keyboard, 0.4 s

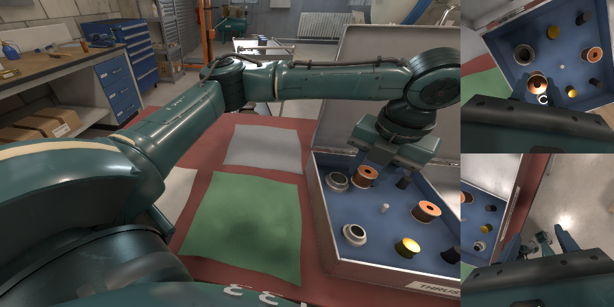R 413 245 -20, 16 98 9, 44 1 -90, 68. L 288 289 276, 11 99 13, 69 2 -72, 35. Base. Head 43 40. Camera 415, 0 64 77, 100 0 0

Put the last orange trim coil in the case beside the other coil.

L> d58 f12 s21 x4
